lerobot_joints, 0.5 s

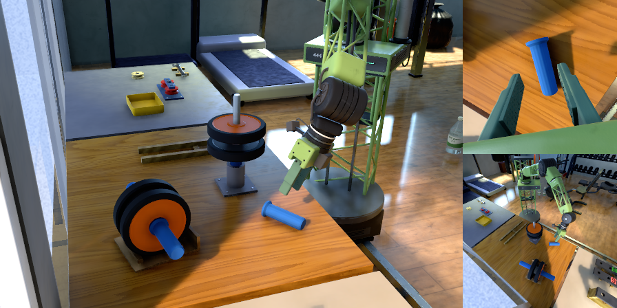R joints -19 66 59 -29 54 -47, 1103 253 87, 19 -35 -92, -97 8 -23, 47. Torso joints 725. Base. Camera 2012 652 664, -76 -47 -44, -53 85 1
{"j1.pos": -18.6, "j2.pos": 66.4, "j3.pos": 59.2, "j4.pos": -28.8, "j5.pos": 53.7, "j6.pos": -47.3, "grip.pos": 45, "t1.pos": 725.5, "forward.pos": 0.0, "left.pos": 0.0, "turn_left.pos": 0.0}

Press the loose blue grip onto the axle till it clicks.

{"j1.pos": -18.4, "j2.pos": 68.9, "j3.pos": 53.8, "j4.pos": -24.4, "j5.pos": 57.5, "j6.pos": -53.1, "grip.pos": 45, "t1.pos": 725.5, "forward.pos": 0.1, "left.pos": 0.1, "turn_left.pos": 0.0}
